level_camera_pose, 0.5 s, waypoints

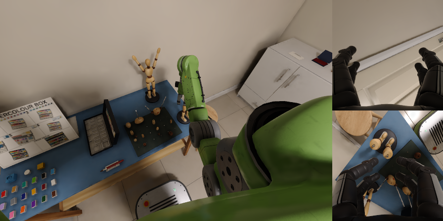R 103 632 505, 2 100 1, -27 2 -96, 34, tips 18 -25 147, 18 25 146, -18 25 147, -18 -25 146. L -600 -151 7, -89 45 -7, 46 86 -22, 125, tips 18 70 147, 18 -70 146, -18 -70 147, -18 70 147. Base. Head -23 56. Camera 1589, 0 83 56, 100 0 0
R526658376502600501473502404034t500500500i500500500m500500500r500500500 L350462252411545493546586478125t500500500i500500500m500500500r500500500 B500500500 E500500

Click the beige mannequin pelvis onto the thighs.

R512648374503600502484502401034t500499500i500501500 L350462252411546493546586478124
